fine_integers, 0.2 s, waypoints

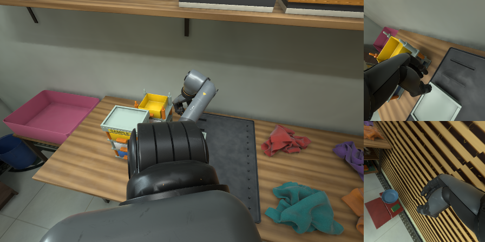R 380 -562 336, 0 3 -100, 100 6 0, 28, tips 17 24 124, 25 69 125, 6 68 125, -13 41 67. L 194 710 156, 18 -20 -96, 64 -72 27, 29, tips 17 -24 124, 26 -69 124, 6 -69 124, -13 -40 67. Base. Head 80 45. Camera 64 80 749, 12 69 -71, 99 -17 0
37992,-56169,33617,-21401,-22740,-270,2763,1722,2437,12382,2549,6865,12457,560,6834,12454,-1313,4058,6678,19396,71023,15561,26933,10339,1405,2860,1667,-2418,12371,2555,-6917,12439,560,-6940,12442,-1311,-4027,6663,0,0,0,14011,7889

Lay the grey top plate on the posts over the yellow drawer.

37998,-56188,33600,-21396,-22739,-277,2750,1732,2389,12298,2518,6872,12454,560,6838,12451,-1332,4050,6613,17429,67837,13468,25738,12297,1855,2885,1674,-2437,12284,2545,-6911,12440,560,-6947,12438,-1329,-4022,6603,3,2,1,14007,7889
